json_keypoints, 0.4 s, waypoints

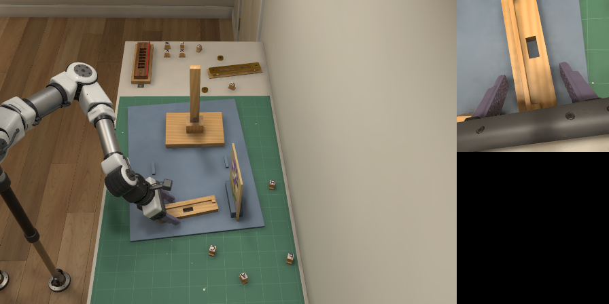R 680 39 32, 56 16 -82, 28 -96 0, 74. Base. Camera 803 -699 1182, 3 65 -76, 100 1 5
{"arm": {"points": [613.7, 20.2, 129.5, 667.3, 84.5, 31.5, 693.7, -5.6, 31.8]}, "base": [0.0, 0.0, 0.000]}

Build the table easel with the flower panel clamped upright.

{"arm": {"points": [615.4, 21.0, 122.5, 669.1, 85.3, 24.5, 695.5, -4.7, 24.8]}, "base": [-0.4, -0.4, 0.000]}
